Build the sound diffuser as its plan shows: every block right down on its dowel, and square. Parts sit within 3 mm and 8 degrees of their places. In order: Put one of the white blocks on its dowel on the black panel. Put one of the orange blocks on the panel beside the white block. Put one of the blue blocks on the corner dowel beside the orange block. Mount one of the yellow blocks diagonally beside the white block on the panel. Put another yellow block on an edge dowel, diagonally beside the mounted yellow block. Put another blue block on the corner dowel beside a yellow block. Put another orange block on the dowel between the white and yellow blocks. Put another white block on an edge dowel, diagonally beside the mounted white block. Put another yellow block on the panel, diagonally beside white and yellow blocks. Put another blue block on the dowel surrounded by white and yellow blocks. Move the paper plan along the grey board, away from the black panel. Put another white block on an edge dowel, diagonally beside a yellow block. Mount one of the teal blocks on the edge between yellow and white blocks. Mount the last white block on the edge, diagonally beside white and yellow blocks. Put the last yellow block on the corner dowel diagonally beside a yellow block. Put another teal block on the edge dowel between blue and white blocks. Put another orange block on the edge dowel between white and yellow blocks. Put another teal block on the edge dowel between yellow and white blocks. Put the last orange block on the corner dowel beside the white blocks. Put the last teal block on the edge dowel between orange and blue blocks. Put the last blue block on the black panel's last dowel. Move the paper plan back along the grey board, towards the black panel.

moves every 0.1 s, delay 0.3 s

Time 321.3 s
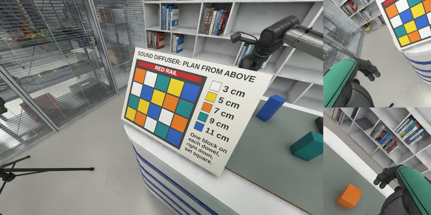C541 R588565374499600500543500590062t515508624i524585625m506586626r490541566l479539559e600530272 L421535279500600500480500402062t515492624i524414625m506414625r490460566l479461560e371539206 E500522

R499505500
hold
hold
hold
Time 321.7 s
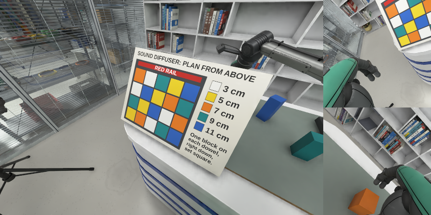C541 R584572377500600500542500591062t515508624i524585625m506586626r490541566l479539559e599532273 L421534279500600500480500402062t515492624i524414625m506414625r490460566l479461560e371539206 E500522

hold
R501499499
hold
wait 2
R500506500t500503500i500498500m500497500
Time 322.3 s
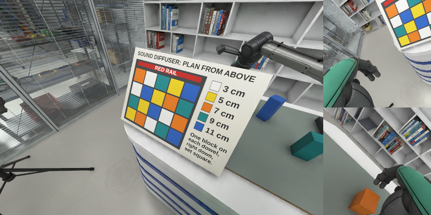C541 R585572376500600500542500591062t515508624i524585625m506586626r490541566l479539559e599532273 L421534279500600500480500402062t515492624i524414625m506414625r490460566l479461560e371539207 E500522

R500512499t500509500i500492500m500491500
R500515499t500512500i500488500m500488500
R500512500t500511500i500488500m500487500
R500507500t500503500i500498500m500497499
Rt501517496i499492498m500492497r500500498l500500499
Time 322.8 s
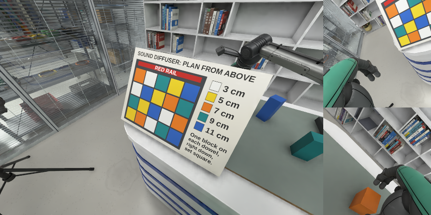C541 R585576376500600500542500591047t515516624i524578626m506578626r490541566l479539559e599534273 L421534279500600500480500402062t515492624i524414625m506414625r490460566l479461560e371539206 E500522

Rt503532490i498485496m500485494r500500497l500500497
R500498500t504540484i498479494m499480492l501500497
R500490500r500500497
R500479500t503537486i498479494m499479493r500500497l501501498e499489500
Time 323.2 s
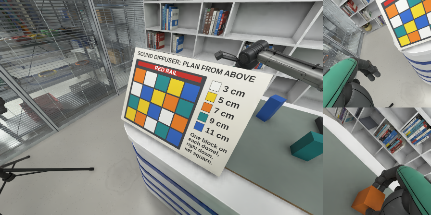C541 R585578376500600500542500591035t516522624i523573625m506573625r490541565l479539559e599535273 L421534279500600500480500402062t515492624i524414625m506414625r490460566l479461560e371539206 E500522

R502463500500498500500t503534488i498480495m500481494l500500498e498483501
R504450500500497500500t502530490i499483496m500484495r500500497l500500498e497480501
R507443500500495500500t501524493i499487497m500487496l500500498e496479501
R510442501499492500500t500518495i499490498m500490497r500501497l500501498e492478503
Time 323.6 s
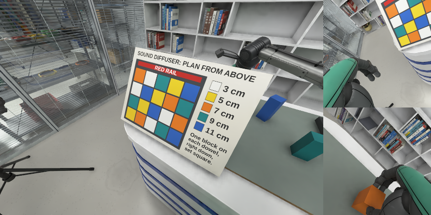C541 R585573376500600500542500591034t516523624i523572625m505572625r490541562l479540555e599531273 L421535279500600500480500402062t515492624i524414625m506414625r490460566l479461560e371539206 E500522

R513445502499490500500t500513497i499493499m500493498r500501497l500501498e490478503
R514452502499490500500t500511498i500494499m500494498
R513465501500492500500r500501498l500501499
R509476501500494499500t501515497i499493499m500493498l500501499
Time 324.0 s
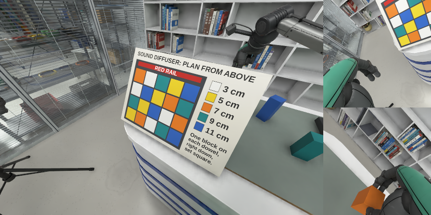C541 R589548377500600499532501595035t515522624i523572625m506572625r490541558l478540552e596523274 L421535279500600500480500402062t515492624i524414625m506414625r490460566l479461560e371539206 E500522

R505487500500497499500t501519495i499492498m500491497r500501499l500501499
R501494500t501521495i499491498m500490497r500501499
Rt501522495i499489498m499489497
Rt502523494m499488496
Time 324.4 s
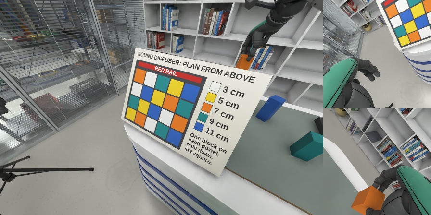C541 R592537377501600499524501597035t515521624i524572625m506571625r490542556l478541551e592518275 L421535279500600500480500402062t515492624i524414625m506414625r490460566l479461560e371539206 E500522

hold
Rt502521495m500489497 B500498497
Rt501519495i499490497m500490497 B499494486
Rt501518496i499491498 B497487470
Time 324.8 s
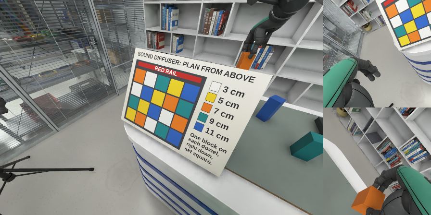C541 R592537377501600499524501597035t515522624i524572626m506571625r490543556l478542551e592518275 L421535279500600500480500402062t515492624i524414625m506414625r490460566l479461560e371540206 E500522

Rm500491497 B495480454
B494474441
Rt501518496 B493471432
B492469426
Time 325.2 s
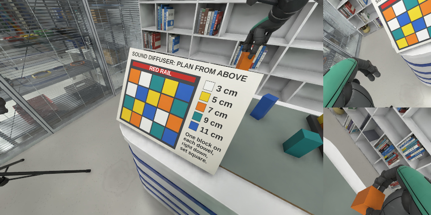C541 R593537377501600499524501597035t515522624i524571625m506571625r490543556l478542551e596518273 L421535279501600500480500402062t515492624i524414625m506414625r490460566l479461560e374540208 E500522

B492468424
B492469426
B493471433
B494475443
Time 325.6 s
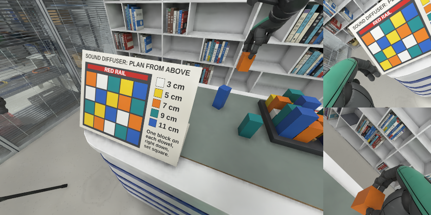C541 R593537377501600499524501597035t515522624i524571625m507571625r490543556l478542551e592518275 L421535279500600500480500402062t515492624i524414625m506414625r490460566l479461560e371539206 E500522

B496481456
B498489472
hold
hold
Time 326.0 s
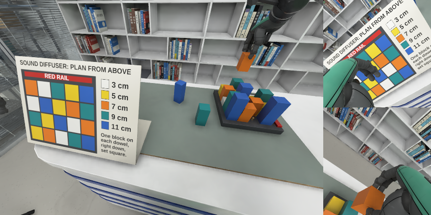C541 R593537377500600499524501597035t515522624i524571625m507571625r490543556l478542551e594518274 L421535279500600500480500402062t515492624i524414625m506414625r490460566l479461560e372539208 E500522

hold
hold
hold
R503506500500499500500
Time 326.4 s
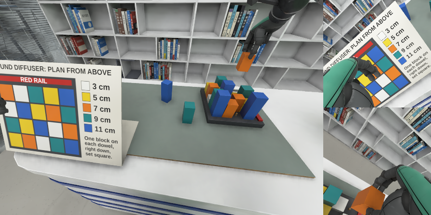C541 R592537377501600499524501597035t515522624i524571625m507571625r490543556l478542551e593518275 L421535279500600500480500402062t515492624i524414625m506414625r490460566l479461560e372539206 E500522

R504515501500497500500t502517496i499492498
R509528502500494500500
R512537502500493500500
R511541502499494500500t502519496i499491498
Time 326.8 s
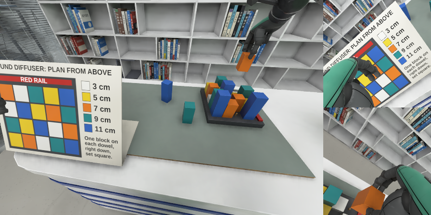C541 R593539377501600499523501597035t515522624i524571625m507571625r490543556l478542551e593519275 L421535279500600500480500402062t515492624i524414625m506414625r490460566l479461560e371540206 E500522

R507538501500496501500
R504530500t501520495i499490498m499490497
R502521499500499500500
R500510500
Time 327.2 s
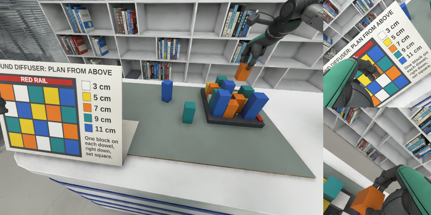C541 R597555378501600498514502599035t516522624i524572625m507571625r490543556l478542551e597527274 L421535279500600500480500402062t515492624i524414625m506414625r490460566l479461560e371539206 E500522

hold
hold
hold
hold
